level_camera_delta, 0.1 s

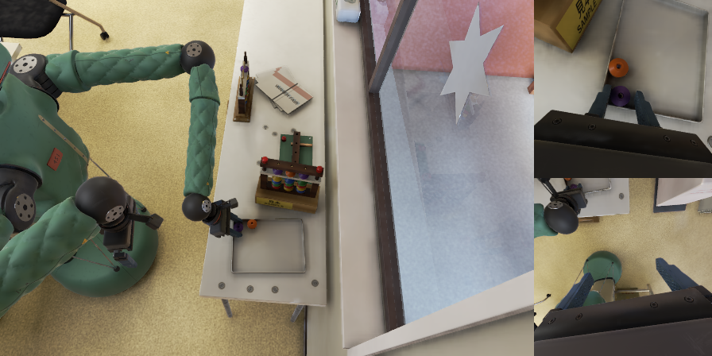R -292 836 306, 0 100 0, 10 0 -100, 110. L -68 1200 484, 57 82 1, 2 0 -100, 42. Base. Camera 1221, 2 87 49, 100 -3 0

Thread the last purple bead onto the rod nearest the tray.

R500500500500500500500 L500500500500500500460 B500500500
